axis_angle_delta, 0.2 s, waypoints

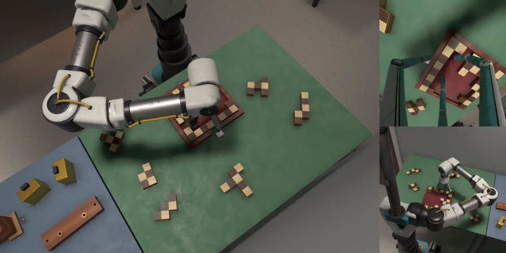R 468 -152 47, 2 -1 -100, -100 -4 -2, 69, tips 0 -41 200, 35 20 200, -36 21 200. Base. Camera 796 -373 961, -35 17 -92, 57 82 -7

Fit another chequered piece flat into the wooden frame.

position: -0.1 2.2 0.8; rotation: -0.01 0.03 1.00 18.7; gripper: 9.7; thumb: 0.0 -1.5 0.0; index: 1.4 0.7 0.0; middle: -1.3 0.7 0.0
base: 0.0 0.0 0.0
